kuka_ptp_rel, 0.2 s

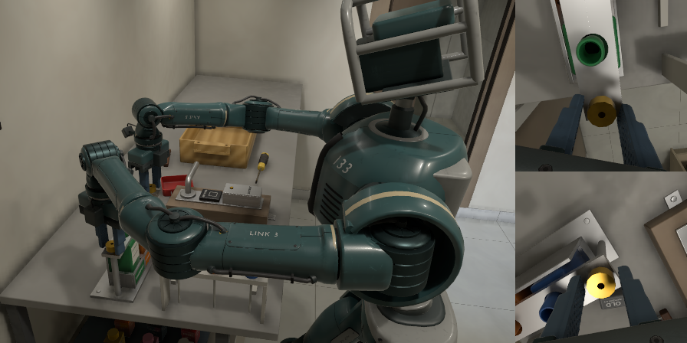R joints 77 33 -70 72 -105 98 54, 571 -228 151, 1 0 -100, -32 -95 0, 35. L joints 86 5 -83 54 -97 93 -63, 573 22 151, 0 0 -100, -93 37 0, 35. Torso joints 394. Base. Camera 208 733 748, 8 -88 -47, -99 -12 6

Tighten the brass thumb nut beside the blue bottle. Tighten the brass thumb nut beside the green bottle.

R: PTP_REL {A1 0.77, A2 0.38, A3 -1.20, A4 0.10, A5 1.20, A6 -0.94, A7 -23.29}
L: PTP_REL {A1 -0.73, A2 -0.13, A3 1.85, A4 -0.22, A5 -1.57, A6 0.82, A7 20.90}
SET_torso({t1 -1.3})
